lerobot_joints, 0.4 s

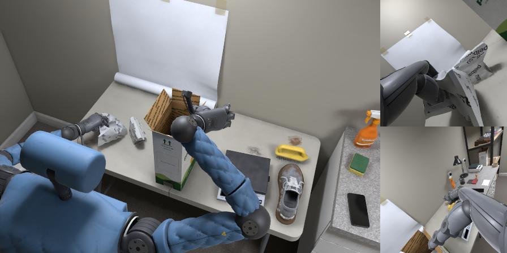R joints 152 62 -90 120 -99 99 -41, 453 -296 645, 73 42 -54, 43 -90 -12, 96, tips 17 -13 122, 29 106 124, 6 107 125, -18 107 121. L joints 39 48 -51 84 -3 -6 52, 655 283 98, 61 -14 -78, -69 39 -61, 0, tips 16 -35 122, 24 -49 125, 6 -50 123, -13 -48 121. Torso joints 347. Camera -334 -511 1478, 62 22 -75, 37 -93 3
{"right_j1.pos": 151.8, "right_j2.pos": 62.4, "right_j3.pos": -89.6, "right_j4.pos": 120.5, "right_j5.pos": -98.7, "right_j6.pos": 98.7, "right_j7.pos": -40.6, "right_grip.pos": 100, "right_thumb_x.pos": 16.8, "right_thumb_y.pos": -12.7, "right_thumb_z.pos": 121.9, "right_index_x.pos": 29.1, "right_index_y.pos": 105.9, "right_index_z.pos": 123.5, "right_middle_x.pos": 5.6, "right_middle_y.pos": 107.0, "right_middle_z.pos": 124.6, "right_ring_x.pos": -18.0, "right_ring_y.pos": 106.8, "right_ring_z.pos": 121.1, "left_j1.pos": 38.8, "left_j2.pos": 47.7, "left_j3.pos": -51.1, "left_j4.pos": 83.6, "left_j5.pos": -2.9, "left_j6.pos": -6.1, "left_j7.pos": 52.0, "left_grip.pos": 0, "left_thumb_x.pos": 16.1, "left_thumb_y.pos": -35.2, "left_thumb_z.pos": 122.4, "left_index_x.pos": 23.7, "left_index_y.pos": -49.4, "left_index_z.pos": 124.6, "left_middle_x.pos": 5.6, "left_middle_y.pos": -49.5, "left_middle_z.pos": 123.3, "left_ring_x.pos": -12.6, "left_ring_y.pos": -47.9, "left_ring_z.pos": 121.4, "t1.pos": 346.9}

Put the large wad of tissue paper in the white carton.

{"right_j1.pos": 151.8, "right_j2.pos": 62.3, "right_j3.pos": -89.6, "right_j4.pos": 120.5, "right_j5.pos": -98.7, "right_j6.pos": 98.7, "right_j7.pos": -40.6, "right_grip.pos": 100, "right_thumb_x.pos": 16.8, "right_thumb_y.pos": -12.7, "right_thumb_z.pos": 121.9, "right_index_x.pos": 29.1, "right_index_y.pos": 105.9, "right_index_z.pos": 123.5, "right_middle_x.pos": 5.6, "right_middle_y.pos": 107.0, "right_middle_z.pos": 124.6, "right_ring_x.pos": -18.0, "right_ring_y.pos": 106.8, "right_ring_z.pos": 121.1, "left_j1.pos": 39.5, "left_j2.pos": 48.4, "left_j3.pos": -51.8, "left_j4.pos": 84.5, "left_j5.pos": -2.3, "left_j6.pos": -6.7, "left_j7.pos": 52.2, "left_grip.pos": 0, "left_thumb_x.pos": 17.0, "left_thumb_y.pos": -35.5, "left_thumb_z.pos": 122.8, "left_index_x.pos": 23.7, "left_index_y.pos": -47.0, "left_index_z.pos": 123.3, "left_middle_x.pos": 5.6, "left_middle_y.pos": -48.5, "left_middle_z.pos": 124.3, "left_ring_x.pos": -13.0, "left_ring_y.pos": -47.6, "left_ring_z.pos": 121.3, "t1.pos": 346.9}
